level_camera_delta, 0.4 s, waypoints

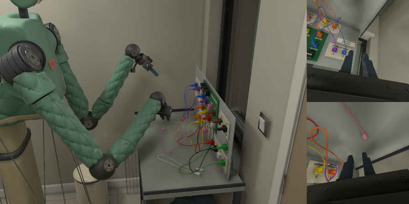R 57 874 1582, 24 84 49, -90 1 43, 23. L 1 647 1745, 64 74 21, -31 0 95, 24. Base. Camera 983, -1 44 90, 100 2 0

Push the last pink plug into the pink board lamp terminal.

R483546526501473501500 L500500501 B500500500
